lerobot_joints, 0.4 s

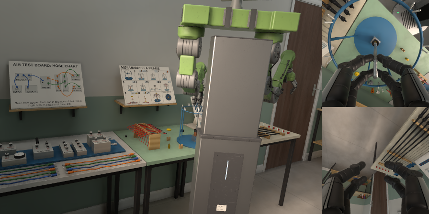R joints 43 -6 63 87 116 153 14, 428 -519 439, 35 -31 -88, 53 84 -9, 39, tips 18 -28 147, 18 27 146, -18 27 146, -18 -27 146. L joints -17 4 52 60 114 156 108, 522 58 286, 0 0 -100, -92 39 0, 4, tips 19 9 146, 18 -10 145, -18 -6 146, -18 4 146. Torso joints 806. Base. Camera -1236 337 639, 98 -1 -22, 0 -100 7
{"right_j1.pos": 43.1, "right_j2.pos": -6.5, "right_j3.pos": 62.6, "right_j4.pos": 86.6, "right_j5.pos": 116.2, "right_j6.pos": 153.2, "right_j7.pos": 13.7, "right_grip.pos": 31, "right_thumb_x.pos": 18.4, "right_thumb_y.pos": -28.0, "right_thumb_z.pos": 146.6, "right_index_x.pos": 18.4, "right_index_y.pos": 27.5, "right_index_z.pos": 146.4, "right_middle_x.pos": -18.4, "right_middle_y.pos": 27.5, "right_middle_z.pos": 146.4, "right_ring_x.pos": -18.4, "right_ring_y.pos": -27.5, "right_ring_z.pos": 146.4, "left_j1.pos": -17.4, "left_j2.pos": 4.0, "left_j3.pos": 51.6, "left_j4.pos": 60.1, "left_j5.pos": 113.5, "left_j6.pos": 155.5, "left_j7.pos": 108.1, "left_grip.pos": 3, "left_thumb_x.pos": 19.1, "left_thumb_y.pos": 9.3, "left_thumb_z.pos": 145.6, "left_index_x.pos": 18.4, "left_index_y.pos": -10.4, "left_index_z.pos": 145.4, "left_middle_x.pos": -18.4, "left_middle_y.pos": -6.1, "left_middle_z.pos": 146.0, "left_ring_x.pos": -18.4, "left_ring_y.pos": 4.0, "left_ring_z.pos": 146.1, "t1.pos": 805.7, "forward.pos": 0.0, "left.pos": 0.0, "turn_left.pos": 0.0}

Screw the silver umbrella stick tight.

{"right_j1.pos": 43.2, "right_j2.pos": -6.5, "right_j3.pos": 62.6, "right_j4.pos": 86.6, "right_j5.pos": 116.2, "right_j6.pos": 153.2, "right_j7.pos": 13.7, "right_grip.pos": 31, "right_thumb_x.pos": 18.4, "right_thumb_y.pos": -28.1, "right_thumb_z.pos": 146.7, "right_index_x.pos": 18.4, "right_index_y.pos": 28.2, "right_index_z.pos": 147.0, "right_middle_x.pos": -18.4, "right_middle_y.pos": 28.2, "right_middle_z.pos": 147.0, "right_ring_x.pos": -18.4, "right_ring_y.pos": -28.2, "right_ring_z.pos": 147.0, "left_j1.pos": -18.4, "left_j2.pos": 4.4, "left_j3.pos": 57.7, "left_j4.pos": 49.9, "left_j5.pos": 121.8, "left_j6.pos": 146.0, "left_j7.pos": 60.8, "left_grip.pos": 0, "left_thumb_x.pos": 18.8, "left_thumb_y.pos": -5.3, "left_thumb_z.pos": 138.4, "left_index_x.pos": 18.4, "left_index_y.pos": 10.8, "left_index_z.pos": 134.2, "left_middle_x.pos": -18.4, "left_middle_y.pos": 16.9, "left_middle_z.pos": 133.4, "left_ring_x.pos": -18.4, "left_ring_y.pos": -19.0, "left_ring_z.pos": 132.5, "t1.pos": 805.7, "forward.pos": 0.1, "left.pos": 0.1, "turn_left.pos": 0.0}
